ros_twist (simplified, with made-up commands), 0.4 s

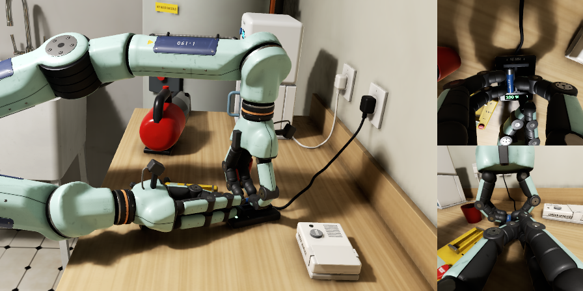R 506 698 44, 35 93 -12, 93 -36 -10, 0, tips 0 21 173, 15 26 192, -15 22 191. L 526 762 25, 0 0 -100, 93 -36 0, 12, tips 0 18 158, 15 -17 160, -15 -17 160. Camera 982 138 460, -61 69 -38, 73 68 6

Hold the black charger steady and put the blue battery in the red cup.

right_twist: {linear: {x: -0.002, y: 0.001, z: 0.000}, angular: {x: 0.00, y: 0.00, z: 0.00}}
right_gripper: {position: 0.000}
right_thumb: {thumb_x: 0.000, thumb_y: 0.000, thumb_z: 0.000}
right_index: {index_x: 0.000, index_y: 0.000, index_z: 0.000}
right_middle: {middle_x: 0.000, middle_y: 0.018, middle_z: 0.006}
left_twist: {linear: {x: -0.002, y: 0.001, z: 0.000}, angular: {x: 0.00, y: 0.00, z: 0.00}}
left_gripper: {position: 0.000}
left_thumb: {thumb_x: 0.000, thumb_y: -0.010, thumb_z: 0.000}
left_index: {index_x: 0.000, index_y: 0.009, index_z: 0.001}
left_middle: {middle_x: 0.000, middle_y: 0.006, middle_z: -0.001}
